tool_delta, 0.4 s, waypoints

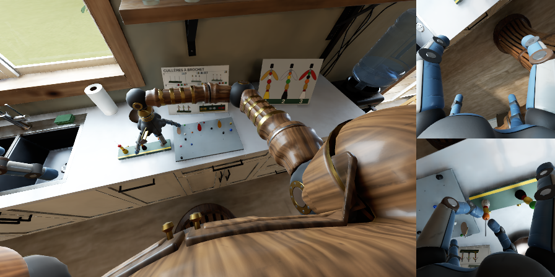R -270 657 423, 0 100 0, -67 0 75, 21, tips 0 -21 162, 133 0 168, 0 20 162, -133 0 168. L -410 265 41, 0 100 0, 90 0 44, 195, tips 0 110 179, 110 0 179, 0 -110 179, -110 0 179. Base. Camera 749, 0 84 54, 100 0 0

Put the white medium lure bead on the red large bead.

R492499424500501493501t500500500i513500490m500500500r486500489 L500500500r500500500 B500500500
